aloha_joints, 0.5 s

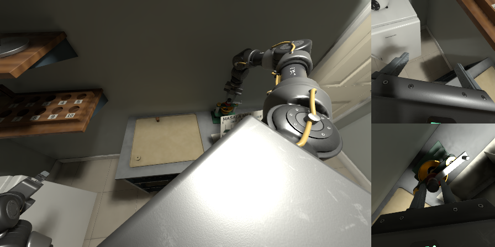R joints 89 74 -118 65 -63 11 -27, 399 -704 211, 0 0 -100, -93 -36 0, 34. L joints 12 1 11 135 -27 -102 29, 512 323 338, 69 21 -69, 29 -96 0, 110. Torso joints 945. Base. Head -41 54. Camera 106 -48 812, 45 -38 -81, -65 -76 0
[0.205, 0.015, 0.193, 2.360, -0.470, -1.784, 0.513, 1.00, 1.550, 1.292, -2.062, 1.143, -1.098, 0.196, -0.467, 0.31, 0.945, 0.000, 0.000, 0.000, -0.708, 0.939]

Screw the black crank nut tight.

[0.206, 0.016, 0.190, 2.358, -0.474, -1.785, 0.519, 1.00, 1.525, 1.291, -2.041, 1.135, -1.091, 0.192, -0.360, 0.14, 0.945, 0.000, 0.000, 0.000, -0.707, 0.938]
